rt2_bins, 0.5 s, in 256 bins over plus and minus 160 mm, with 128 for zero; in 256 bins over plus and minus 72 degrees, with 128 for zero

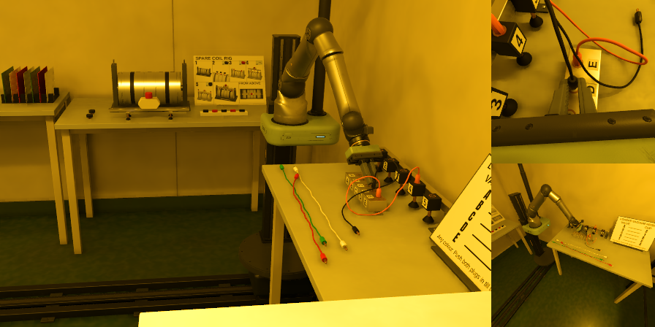R 689 145 893, 71 14 -69, 21 -98 1, 13. Base. Camera 2217 -485 1545, -93 12 -35, 12 99 2

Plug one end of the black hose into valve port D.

0 129 128 112 128 128 128 255 128 128 128
